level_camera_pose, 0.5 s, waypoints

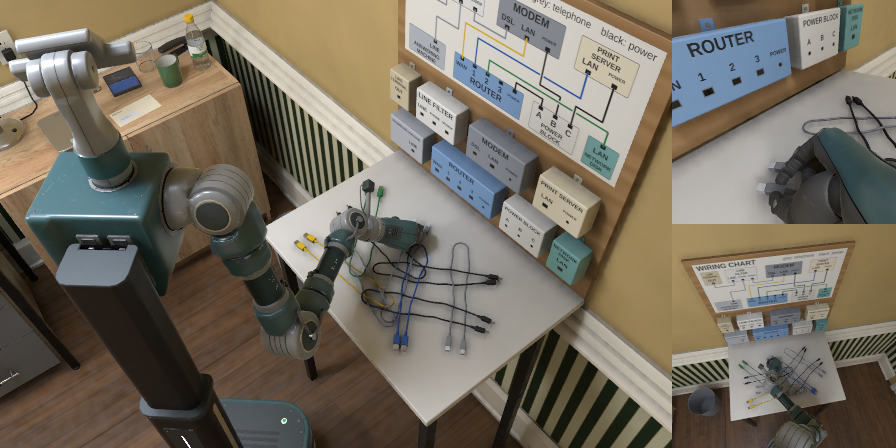R 104 1227 1019, 29 72 63, 92 -4 -39, 0, tips 16 37 123, 17 59 124, 7 45 63, -10 41 56, -22 41 51. Base. Camera 1248, -6 76 65, 100 8 0
R526807505529572563592496461000t500500500i500500500m500500500r500500500l500500500 B500500500

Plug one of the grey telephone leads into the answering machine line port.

R523786511535572560588497453000t501506499i500494498r499501499
